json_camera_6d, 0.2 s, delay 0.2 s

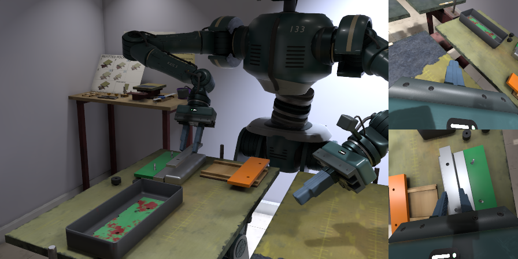R -15 52 1059, -20 94 -27, -93 -10 35, 27. L 198 123 687, -81 59 -4, -24 -26 94, 0. Base. Camera 1271, 1 -96 -26
{"right": {"position": [-0.015, 0.052, 1.059], "rotation": [-0.300, -0.320, -0.899, -0.932, -0.101, 0.347], "gripper": 0.027}, "left": {"position": [0.198, 0.123, 0.687], "rotation": [-0.541, -0.765, -0.351, -0.236, -0.263, 0.936], "gripper": 0.000}, "base": [0.000, 0.000, 0.000]}

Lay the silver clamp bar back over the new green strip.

{"right": {"position": [-0.017, 0.048, 1.069], "rotation": [-0.307, -0.321, -0.896, -0.929, -0.103, 0.355], "gripper": 0.000}, "left": {"position": [0.198, 0.123, 0.687], "rotation": [-0.541, -0.764, -0.351, -0.236, -0.262, 0.936], "gripper": 0.000}, "base": [0.000, 0.000, 0.000]}
